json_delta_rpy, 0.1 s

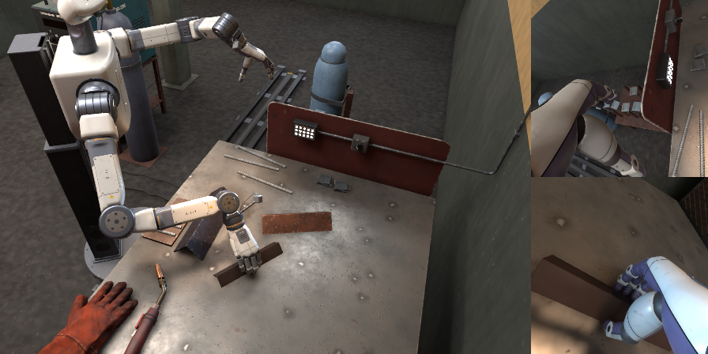R 455 -566 15, 4 -2 -100, 27 -96 3, 44, tips 14 16 124, 21 74 125, 4 76 125, -12 75 122, -27 72 109. L 610 -6 363, 0 0 -100, -100 0 0, 96, tips 15 12 123, 21 -106 124, 4 -106 125, -13 -107 122, -28 -104 102. Base. Camera 288 -1312 1091, 20 71 -68, 97 -26 2

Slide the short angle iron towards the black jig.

{"right": {"grip": 0.52, "thumb": {"thumb_x": -0.1, "thumb_y": -2.2, "thumb_z": 0.0}, "index": {"index_x": -0.3, "index_y": 2.2, "index_z": 0.1}, "middle": {"middle_x": 0.1, "middle_y": 2.7, "middle_z": 0.0}, "ring": {"ring_x": 0.0, "ring_y": 2.6, "ring_z": 0.0}, "little": {"little_x": 0.0, "little_y": 2.6, "little_z": 0.0}}}
